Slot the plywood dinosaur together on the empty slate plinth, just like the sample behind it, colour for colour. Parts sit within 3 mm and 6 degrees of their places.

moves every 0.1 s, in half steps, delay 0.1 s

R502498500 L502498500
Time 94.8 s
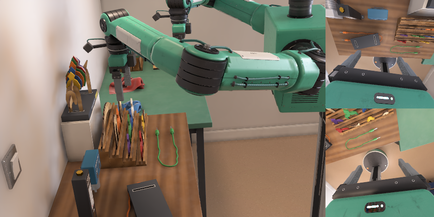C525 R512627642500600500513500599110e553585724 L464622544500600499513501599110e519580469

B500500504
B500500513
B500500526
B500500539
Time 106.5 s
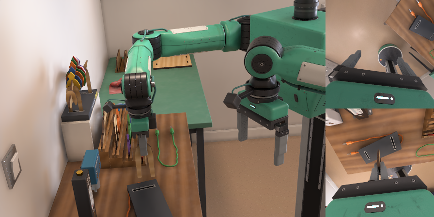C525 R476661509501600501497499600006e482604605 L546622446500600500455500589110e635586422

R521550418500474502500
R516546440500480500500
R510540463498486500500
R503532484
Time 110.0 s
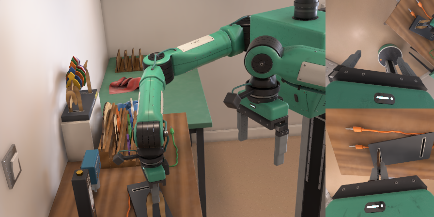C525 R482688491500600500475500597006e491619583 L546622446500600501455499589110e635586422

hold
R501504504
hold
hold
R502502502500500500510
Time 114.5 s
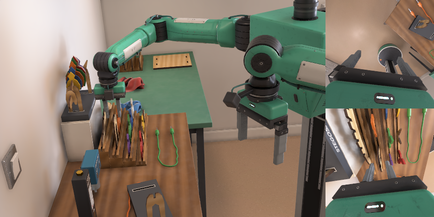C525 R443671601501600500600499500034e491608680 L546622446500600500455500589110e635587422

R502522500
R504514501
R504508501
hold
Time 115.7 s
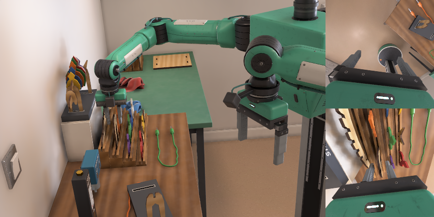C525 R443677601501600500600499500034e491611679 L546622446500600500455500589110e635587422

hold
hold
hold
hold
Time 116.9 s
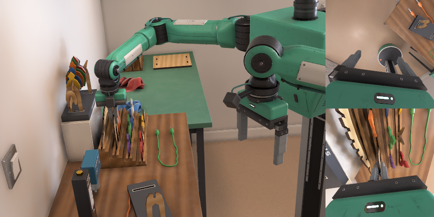C525 R443677601501600501600499500006e491611679 L546622446500600500455500589110e635587422

hold
R502480500
R502460498500498500500e497482495
R508440489500490500500
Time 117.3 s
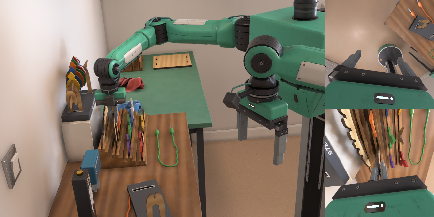C525 R443674600501600500600499500006e491610679 L546622446500600500455500589110e635587422

R514430478500482500500
R517440466500474500500
R519458458500466500500
R521472455500464500500
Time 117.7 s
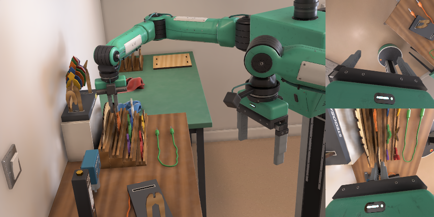C525 R445661594501600500599499516006e490605677 L546622446500600500455500589110e635587422

R521482455500464500500
R521486457500464500500
R521488457500464500500
R521492457498466500500
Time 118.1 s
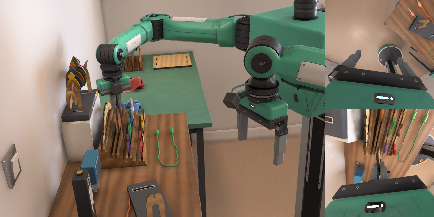C525 R450658584501600501590499543006e487604670 L546622446500600500455500589110e635587422

R521494457498466500500e487494466
R523496457500464500500e486490459
R521498457500464500500e486500459
R521500457500466500500e487504457
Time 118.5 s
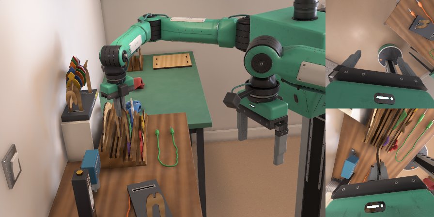C525 R454657574501600501575499566006e484602663 L546622446500600500455500589110e635587422

R521502457500466500500e488502460
R521504457498464500500e490504462
R521504457498464500500
R521506457500466502500
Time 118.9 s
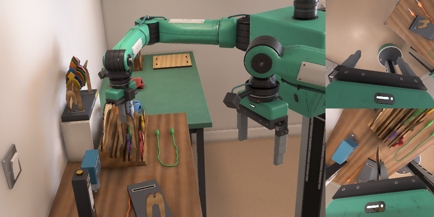C525 R458658564501600500554499584006e481603655 L546622446500600500455500589110e635586422

R521506457500466502500
R521508457500464500500
R521510457500464500500
R521514459498466500500
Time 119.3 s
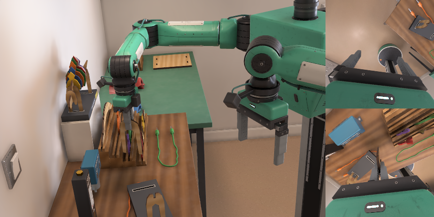C525 R463660553500600501529499596006e479604646 L546622446500600500455500589110e635587422

R521516459498466500500
R521518457500464500500
R521520457500464500500
R521524459500466502500
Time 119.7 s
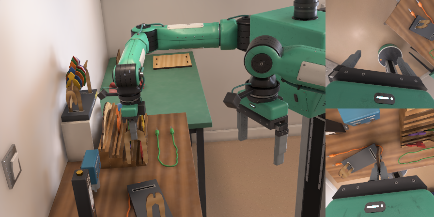C525 R467664543501600500502499600006e478606637 L546622446500600500455500589110e635587422

R518528462498468502500
R515528470498474500500
R511526480500482500500
R508524489500490500500
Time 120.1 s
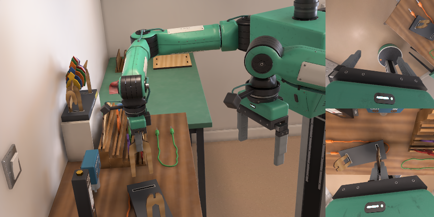C525 R470670535500600500480500598006e478609629 L546622446500600501455500589110e635587422

R505520497500494500500
R502512500
R502506502
hold
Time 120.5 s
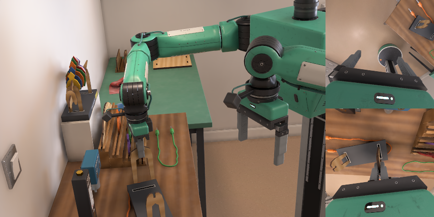C525 R471675534500600500476500597006e478612626 L546622446500600501455499589110e635587422

hold
hold
hold
hold
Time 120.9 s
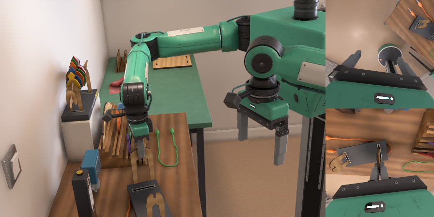C525 R471675534500600500476500597006e478612626 L546622446500600501455499589110e635587422

R499498504
hold
R501498504
hold
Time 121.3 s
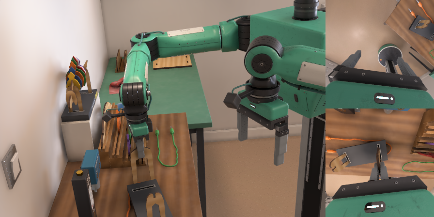C525 R471675534500600500476500597006e478612626 L546622446500600501455499589110e635587422

hold
hold
hold
hold
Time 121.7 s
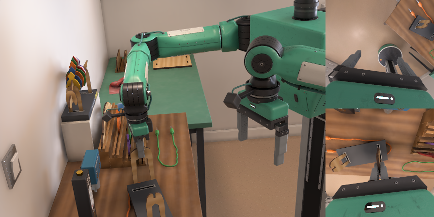C525 R471675534500600500476500597006e478612626 L546622446500600501455499589110e635587422

hold
hold
hold
R498512502
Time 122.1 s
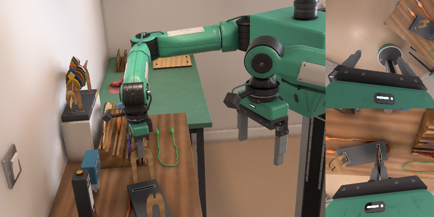C525 R471675534500600500476500597006e478612626 L546622446500600501455499589110e635587422

R494528501
R496532501
R500526502500498500500e501508494
R502522502
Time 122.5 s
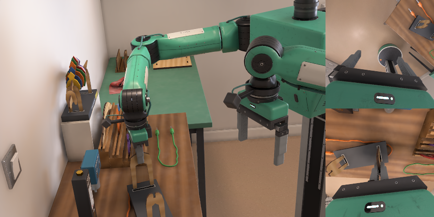C525 R470681534501600500476500597006e479614626 L546622446500600501455499589110e635587422

R502520502
R501516504
R502512502
hold
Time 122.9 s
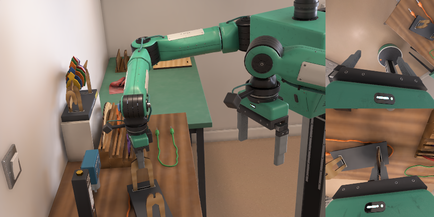C525 R470685534500600500475500597006e479616625 L546622446500600501455499589110e635587422

hold
hold
R501500504500500500510
R501498504500500500508
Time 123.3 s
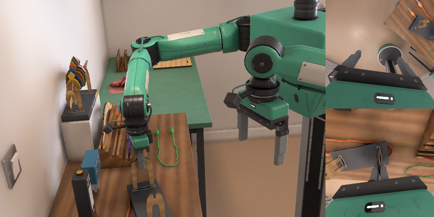C525 R470685534500600500475500597006e479616625 L546622446500600501455499589110e635587422

hold
hold
hold
hold
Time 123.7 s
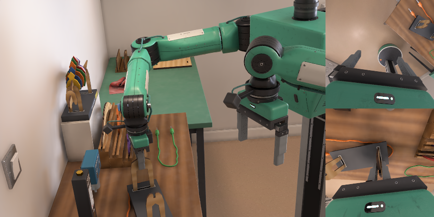C525 R470685534500600501475499597014e479616625 L546622446500600501455500589110e635587422

hold
hold
R500482502
R500460502
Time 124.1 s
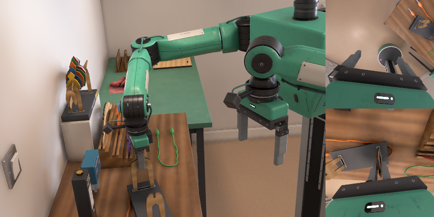C525 R470685534500600501475499597014e479616625 L546622446500600501455499589110e635587422

R501434506498502500500
R498418514498508500536
R488422537500520500500
R481434556500530500500
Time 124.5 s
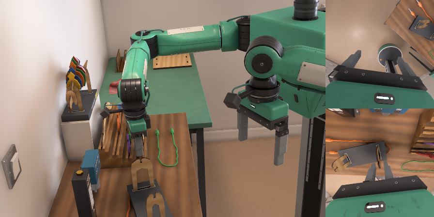C525 R469670536500600500480500598035e478610628 L546622446500600501455499589110e635587422

R475452567500534500500
R475464569500536498500
R475472567500538498500
R477478565502538500500
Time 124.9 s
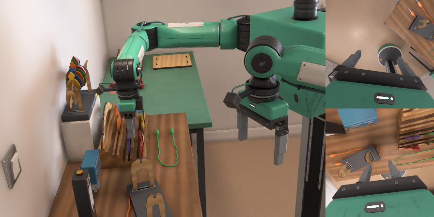C525 R464660550501600500507500600050e479605640 L546622446500600501455499589110e635587422

R477482565502536500500
R477484565500536500500e510488550
R477488567500538500500
R475490567500536500500
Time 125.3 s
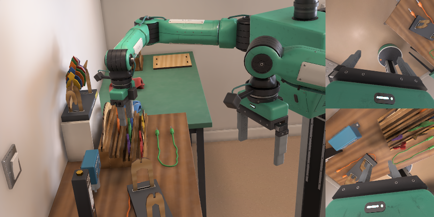C525 R459656564500600500535500594050e481603653 L546622446500600501455499589110e635587422

R475492567500536500500
R477492565500536500500
R477494565500536500500
R477496565500536500500
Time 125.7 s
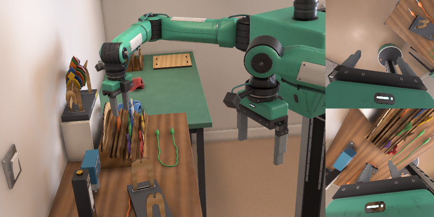C525 R453655579501600500560500580050e484602665 L546622446500600500455500589110e635587422

R477498565500536500500
R477498565502536500500
R476500565502538500500
R476502563500538500500e519498535
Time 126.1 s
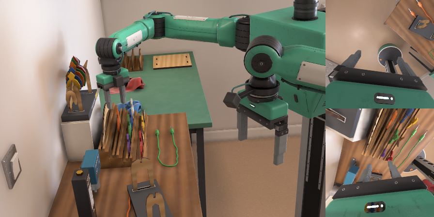C525 R448655593501600500580499560050e489603675 L546622446500600500455500589110e635587422

R477506565500536500500
R477506567500536500500
R477510565500536500500
R476512565500536500500
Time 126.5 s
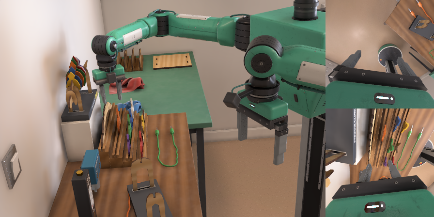C525 R442656608501600500594499535050e494604684 L546622446500600500455500589110e635587422

R478516563502536500500
R480522560502534500500
R484524548500528500500
R488522535500520502500
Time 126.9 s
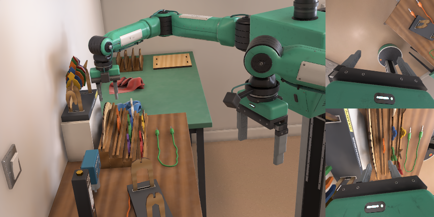C525 R437661622501600500600499509050e498606690 L546622446500600500455500589110e635587422

R493522521500512502500
R498518512500506500500
R501512506
R502508502
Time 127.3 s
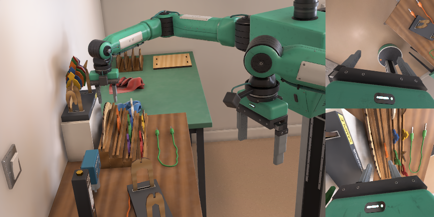C525 R435666626501600500600499500050e500607693 L546622446500600500455500589110e635587422

hold
hold
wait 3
R503498496
hold
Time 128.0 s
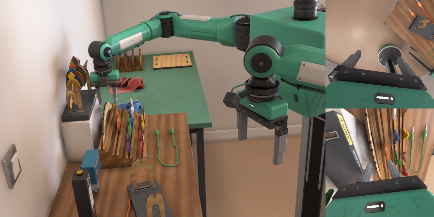C525 R435667626501600500600499501050e500607693 L546622446500600500455500589110e635587422

hold
R504498501
hold
R500500500
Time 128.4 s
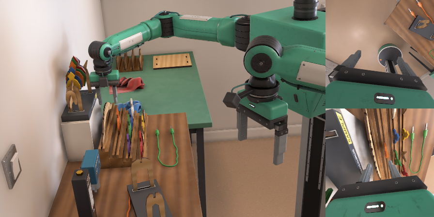C525 R435667625501600500600499501050e500607692 L546622446500600500455500589110e635587422

R490516500500502500500
R482534501e485504481
R482542499
R488536500
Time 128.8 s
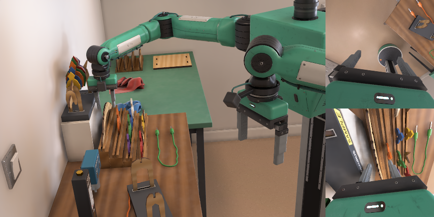C525 R432672625501600500600499500050e498608691 L546622446500600500455500589110e635587422

R496528501
R502518500
R502508500
hold
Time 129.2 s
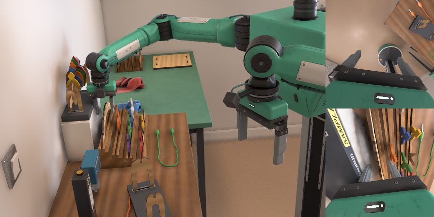C525 R431678626501600500600499500050e497610689 L546622446500600500455500589110e635587422

hold
R502498500500500500460
R502498500500500500460
R504498501500500500460
R504498501500500502480
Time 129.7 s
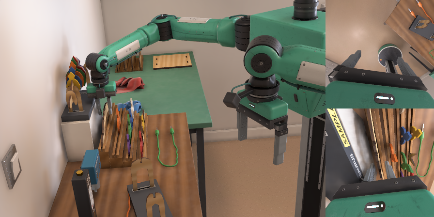C525 R431678626501600500600499500020e497610689 L546622446500600500455500589110e635587422

hold
hold
hold
hold
R502480500
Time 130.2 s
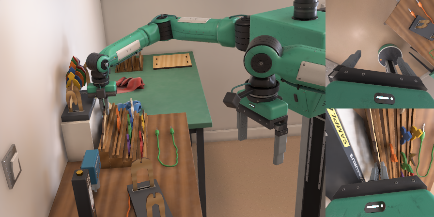C525 R431678625500600500600500500006e498610690 L546622446500600500455500589110e635587422

R505458497
R511436481
R518424462502498498500
R526428439502496498500
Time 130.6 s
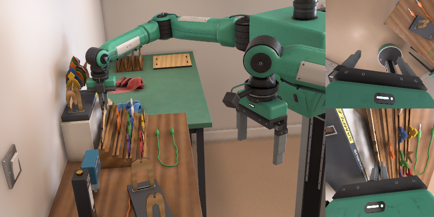C525 R432670624500600500600500500006e498608690 L546622446500600500455500589110e635587422

R535440420500496500500e476476462
R538454413500494500500
R538462411500494500500
R541468407500494500500
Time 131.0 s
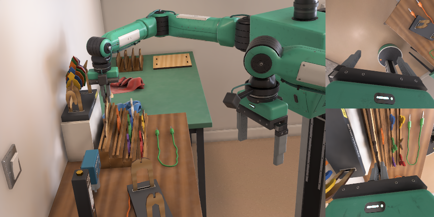C525 R438657608501600501600499503006e493603682 L546622446500600500455500589110e635587422

R541472407500494500500
R541478405498494500500
R541482405498494500500
R541484405500494500500e473484425
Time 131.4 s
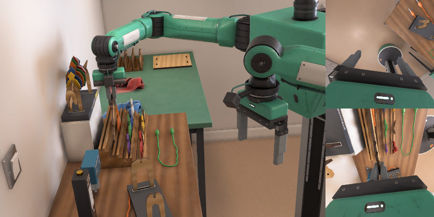C525 R447651586500600501600499508006e487601670 L546622446500600500455500589110e635587422

R541486405500494500500
R541488405500494500500
R541492405500494500500
R541494405498494502500
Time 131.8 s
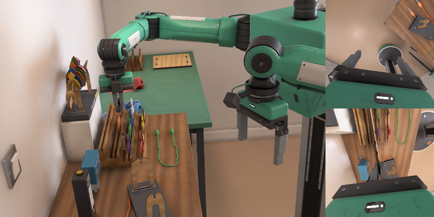C525 R455649565501600501599499513006e481599653 L546622446500600500455500589110e635587422

R541498405498494502500
R541504405500494500500
R539508405500494500500
R539514405498494500500
